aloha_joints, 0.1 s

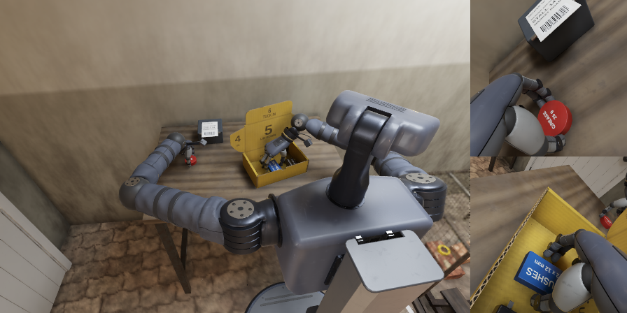R joints 64 21 -67 79 95 -72 -53, 522 11 23, -2 5 -100, -20 98 5, 59, tips 15 10 125, 24 83 126, 7 84 125, -10 40 66, -22 39 60. L joints 78 60 -90 82 72 -44 22, 639 373 18, 0 0 -100, -99 13 0, 47, tips 15 -14 124, 24 -77 125, 6 -76 125, -9 -41 58, -21 -40 53. Torso joints 664. Base. Camera -278 274 873, 72 -9 -69, -16 -99 -4
[1.359, 1.042, -1.571, 1.430, 1.257, -0.762, 0.381, 0.49, 0.015, -0.014, 0.124, 0.024, -0.077, 0.125, 0.006, -0.076, 0.125, -0.009, -0.041, 0.058, -0.021, -0.040, 0.053, 1.112, 0.373, -1.168, 1.387, 1.662, -1.260, -0.926, 0.61, 0.015, 0.010, 0.125, 0.024, 0.083, 0.126, 0.007, 0.084, 0.125, -0.010, 0.040, 0.066, -0.022, 0.039, 0.060, 0.664, 0.000, 0.000, 0.000]

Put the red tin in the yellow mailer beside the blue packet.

[1.352, 1.041, -1.568, 1.429, 1.252, -0.757, 0.382, 0.34, 0.016, -0.027, 0.123, 0.023, -0.070, 0.125, 0.006, -0.071, 0.124, -0.010, -0.042, 0.056, -0.021, -0.041, 0.052, 1.113, 0.375, -1.180, 1.385, 1.667, -1.249, -0.931, 0.62, 0.015, 0.010, 0.125, 0.024, 0.084, 0.126, 0.007, 0.084, 0.125, -0.010, 0.040, 0.066, -0.022, 0.039, 0.060, 0.686, 0.000, 0.000, 0.000]
